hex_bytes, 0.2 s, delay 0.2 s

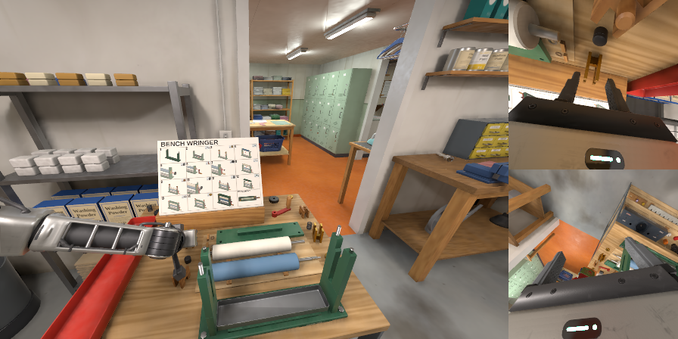R 410 209 97, 14 88 46, -69 42 -59, 110. L -241 464 434, -13 71 70, -98 0 -19, 47. Base. Head 17 25. Camera 537, 0 42 91, 100 0 0

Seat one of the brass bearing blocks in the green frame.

8008008008008008000008108088C5800800800917800800800800800
